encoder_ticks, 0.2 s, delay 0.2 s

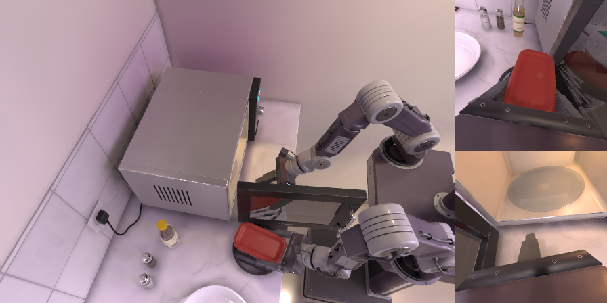R joints -23 40 122 20 -29 -8, 539 -31 22, 71 12 -69, 17 -98 0, 0. L joints 17 40 142 -31 -52 -1, 478 208 11, 74 -19 -64, -24 -97 0, 97. Torso joints 720. Camera 510 507 1026, 15 -54 -83, -98 -21 -4
1786,2500,3441,2272,1717,1952,0,2245,2501,3666,1699,1459,2035,97,720

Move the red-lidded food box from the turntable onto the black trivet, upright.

1786,2502,3441,2272,1716,1953,0,2245,2502,3665,1697,1461,2036,110,720
